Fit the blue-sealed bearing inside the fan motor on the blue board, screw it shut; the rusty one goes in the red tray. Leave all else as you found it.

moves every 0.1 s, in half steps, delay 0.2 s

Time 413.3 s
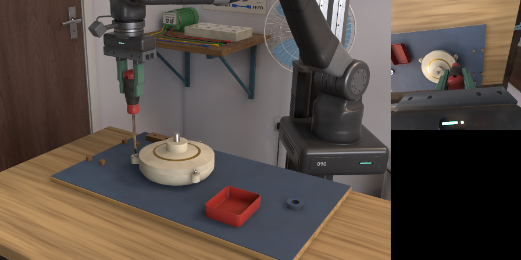C521 R464582514500600500416500554031e547516556

R509502501500386500500
R507502502500386500500
R508502504502386499500
R508502504502384499500
R506502506502384499500
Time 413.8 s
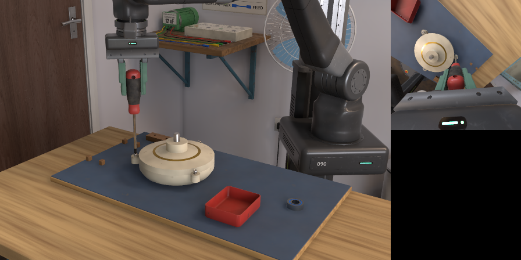C521 R465582514500600499405499470031e548514557

R505502507501386497500
R505502507501386497500
R505502507502384499500
R503502508502384499500
R501502508502386499500
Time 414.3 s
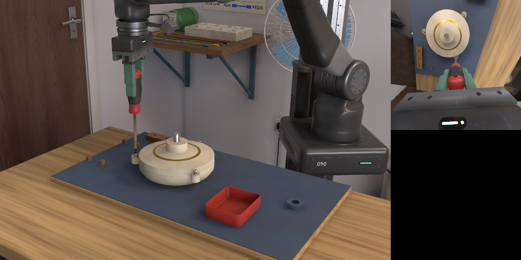C521 R466582515500600499470499405031e548514557

R501502508502386499500
R501502508502384499500
R498502507502384499500
R498502507502386499500
R498502505503386501500
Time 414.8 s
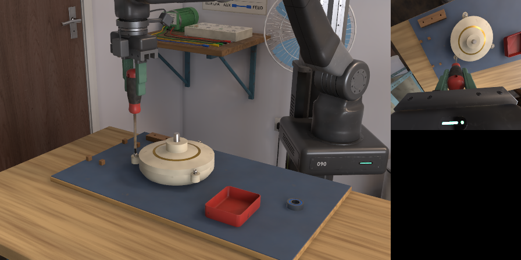C521 R466582516500600499570499428031e549513558

R497502503503386501500
R496502501503384501500
R496502501503384501500
R496502499503386501500
R496502499502394499500
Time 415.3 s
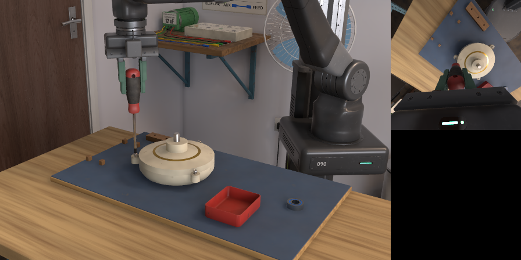C521 R465582517500600499596500527031e548514558

R498494501501432502500
R501486504501482502500
R504484505501542502500
R506492504501590502500
R508498504501608502500
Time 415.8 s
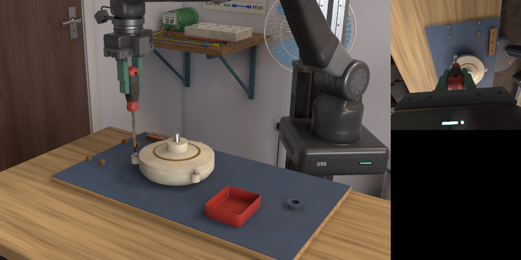C521 R464580516500600500560500580031e547515557

R508498504500612500500
R508496504500612500500
R507498502500612500500
R508498499500612500500
R506498500500612500500
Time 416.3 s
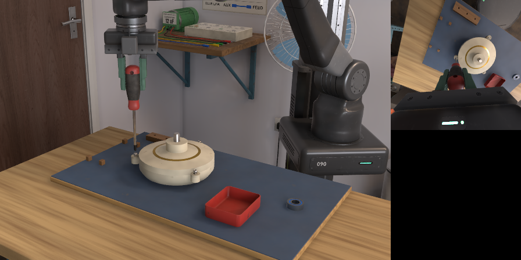C521 R465580517500600500600500501031e548514558

R506498500499614503500
R506498498499614503500
R505496496500612500500
R502498495500612500500
R502498495500612500500
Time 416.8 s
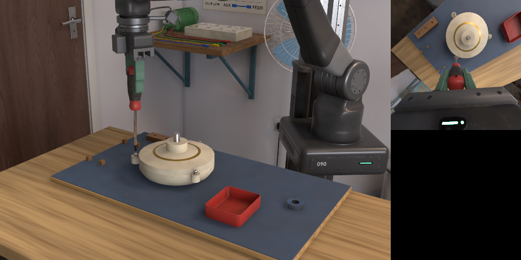C521 R466580516500600500539500408031e549513558

R503498497499612503500
R501498497499614503500
R499498498498614501500
R497498497500612500500
R497498499500612500500
